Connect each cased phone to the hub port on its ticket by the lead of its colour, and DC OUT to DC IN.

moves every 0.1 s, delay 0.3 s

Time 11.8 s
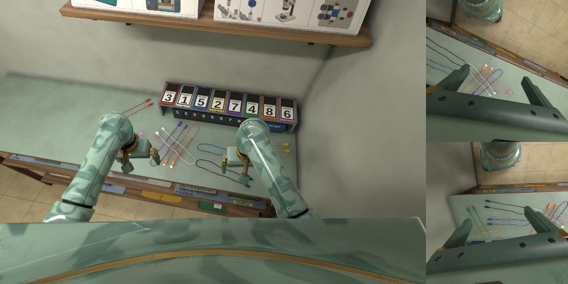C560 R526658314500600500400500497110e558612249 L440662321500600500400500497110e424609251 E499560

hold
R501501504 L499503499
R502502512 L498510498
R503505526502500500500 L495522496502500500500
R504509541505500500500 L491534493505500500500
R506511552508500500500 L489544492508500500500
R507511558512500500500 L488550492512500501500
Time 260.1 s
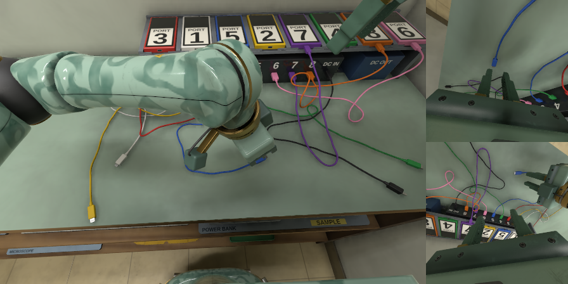C557 R549541319484596521421500438055e621511279 L525588299537591518456500590022e434551300 E497557

hold
L502507501500499501500
R500500500 L504515502
L506520503500499500500
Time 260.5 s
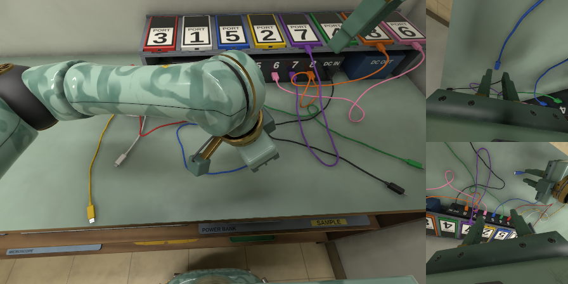C557 R549541319484596521421500438055e621511279 L526589299537591518456500590022e434552300 E497557

L508523503500499500500
L506518503
L503511502
L502505500
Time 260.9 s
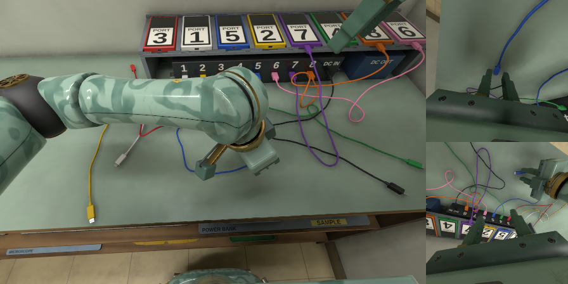C558 R549541319484596521421500438055e621511279 L528598300536592518455500589022e437557298 E497557

hold
L501504500500500500479
hold
hold
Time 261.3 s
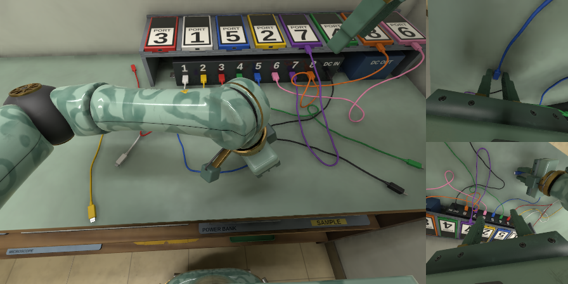C557 R549541319484596521421500438055e621511279 L529600301536591518455500589022e438559298 E497557

hold
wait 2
L498497502
L495489504501498501500
L491474510500492500500
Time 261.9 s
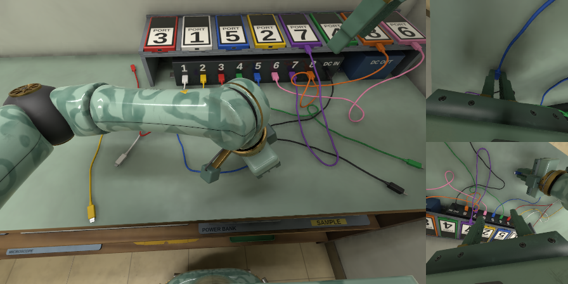C557 R549541319484596521421500438055e621511279 L529600301536591518455500589011e437559298 E497557

L487462517500484500500
L487462526500475500500e498464506
L488467532500468500500e503464504
L490472536501465500500e508464503
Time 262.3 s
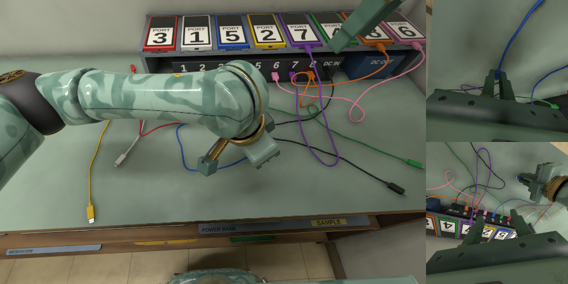C557 R549541319484596521421500438055e621511279 L525588307532591525440500580011e435550300 E497557

L491476538501464500500
L491480541501464500500
L492482545501465500500
L493486549501470499500
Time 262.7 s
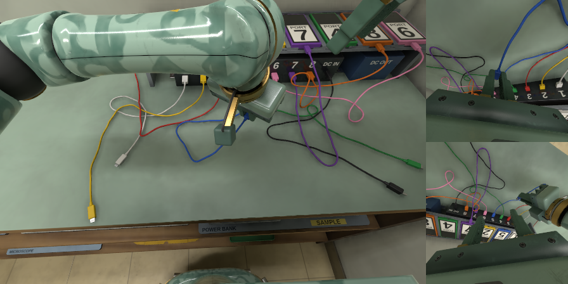C557 R549541319484596521421500438055e621511279 L520578321517591537410500544011e438534302 E497557

L493491550501477499500
L494497546501487500500
L497500538501494500500
L498502524
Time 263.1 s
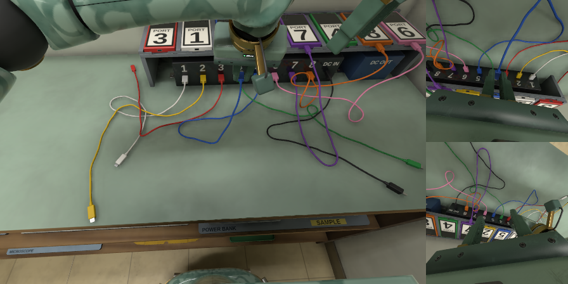C557 R549541319484596521421500438055e621511279 L517572343499591541400500499011e447526301 E497557

L499502512
L500501505
hold
L500500499
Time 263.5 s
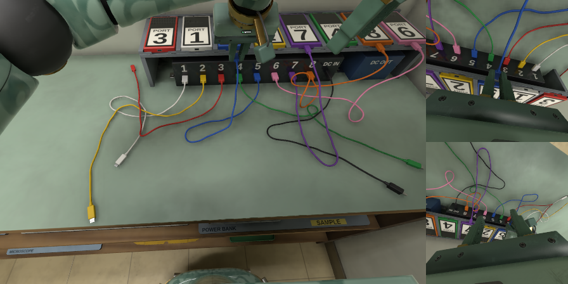C558 R549541319484596521421500438055e621511279 L515572355497591541400500493011e451528301 E497557

hold
hold
L500501502
L500501505501500500500
L500501508502500500500
